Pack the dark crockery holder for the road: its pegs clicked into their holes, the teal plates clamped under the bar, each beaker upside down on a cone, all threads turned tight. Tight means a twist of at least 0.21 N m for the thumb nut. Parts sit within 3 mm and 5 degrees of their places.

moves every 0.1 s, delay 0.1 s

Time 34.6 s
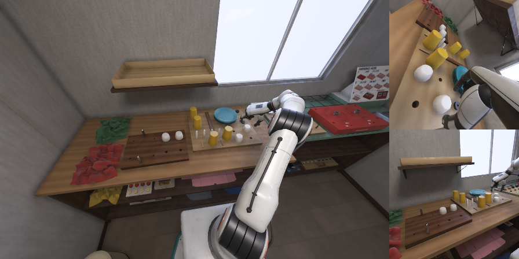C545 R603664428505598520407497538051t521517676i522616678m509562605r486557594l469556584e576575325 E492545

hold
R498499498
R498498498
R498498499
hold
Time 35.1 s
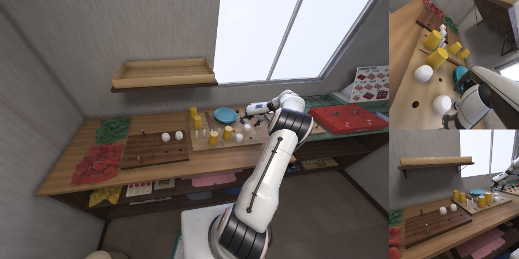C545 R603664428505598520407497538051t521517676i522616678m509562605r486557594l469556584e576574325 E492545

hold
hold
R499510498t501506500i500495500
R499522497
R499526497t500505500i500495500
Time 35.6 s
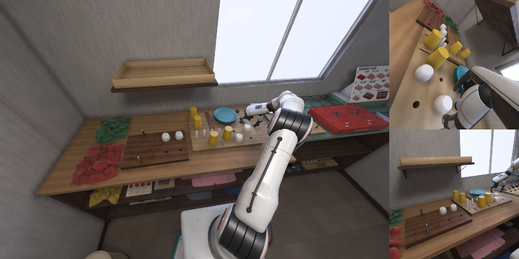C545 R603667428505598520407497537047t521520676i522613678m509562605r486557594l469556584e576575325 E492545

R500521498t500504500i500495500
R500512499t500504500i500495500
R499504499i500495500
Rt500504500i500494500
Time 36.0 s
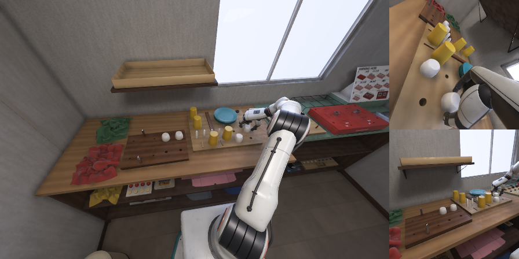C545 R603676427505598520407497538038t522525676i522607678m509562605r486557594l469556584e577578326 E492545

Rt500504500i500494500
Rt500504500i500494500
Rt500504500i500494500
Rt500508499i500491498m500500499r500500498l501500499
Rt501517497i502482496m500499495r500500496l501501496
